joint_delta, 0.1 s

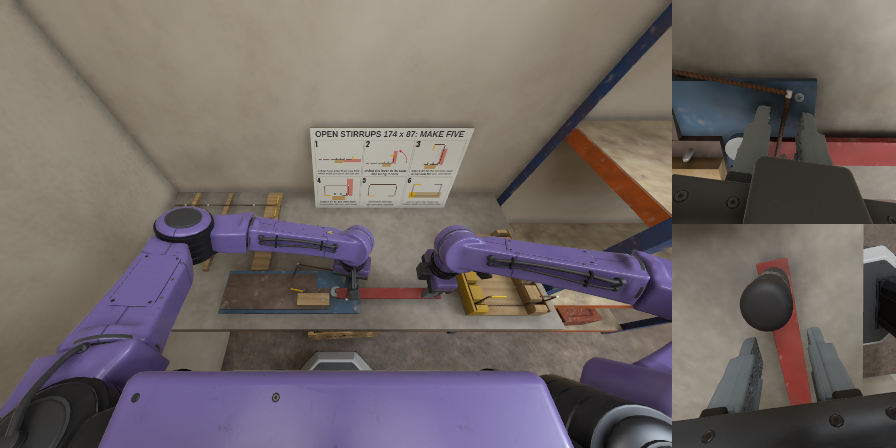R joints 107 73 52 138 -79 -85 0, 337 -244 84, 0 -1 -100, -100 1 0, 42. L joints 77 13 77 100 -78 -92 107, 376 -42 28, 0 0 -100, -18 -98 0, 26. Torso joints 827. Base. Head 0 55. Camera 123 0 682, 57 0 -82, 0 -100 0

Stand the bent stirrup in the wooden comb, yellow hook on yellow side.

R498499502499500502499500 L496500496497490507497500 B500500500 E500499
